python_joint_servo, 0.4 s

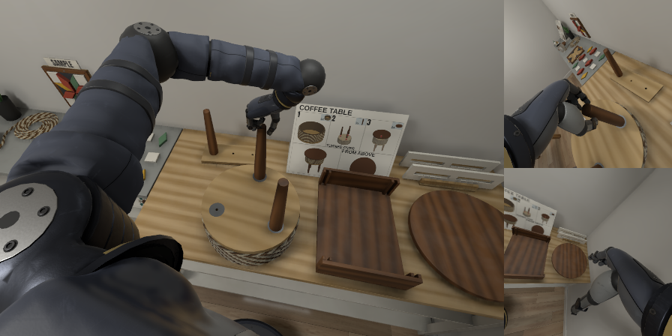R joints 108 72 -67 121 -93 97 -132, 442 -303 1451, 0 0 -100, 100 0 0, 96, tips 15 -12 123, 21 106 124, 4 106 125, -13 107 122, -28 104 102. L joints 92 42 -106 88 74 -107 149, 542 337 1171, 0 0 -100, 25 -97 0, 19, tips 15 -23 124, 15 -70 125, 6 -43 74, -10 -40 66, -22 -39 59. Torso joints 941. Base. Head 37 52. Camera 110 46 1646, 49 37 -78, 60 -80 0
right.servo_j([1.880, 1.257, -1.177, 2.116, -1.621, 1.686, -2.305])
right.gripper.move(0.096)
right.move_thumb(0.015, -0.012, 0.123)
right.move_index(0.021, 0.106, 0.124)
right.move_middle(0.004, 0.106, 0.125)
right.move_ring(-0.013, 0.107, 0.122)
right.move_little(-0.028, 0.104, 0.102)
left.servo_j([1.608, 0.731, -1.858, 1.530, 1.289, -1.873, 2.603])
left.gripper.move(0.019)
left.move_thumb(0.015, -0.023, 0.124)
left.move_index(0.015, -0.070, 0.125)
left.move_middle(0.006, -0.043, 0.074)
left.move_ring(-0.010, -0.040, 0.066)
left.move_little(-0.022, -0.039, 0.059)
torso.move(0.941)
base.move(0.000, 0.000, 0.000)
head.move(0.648, 0.901)

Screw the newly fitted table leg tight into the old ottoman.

left.servo_j([1.612, 0.739, -1.863, 1.549, 1.271, -1.861, 2.577])
left.gripper.move(0.000)
left.move_thumb(0.015, -0.035, 0.124)
left.move_index(0.016, -0.058, 0.125)
left.move_middle(0.006, -0.044, 0.073)
head.move(0.647, 0.901)
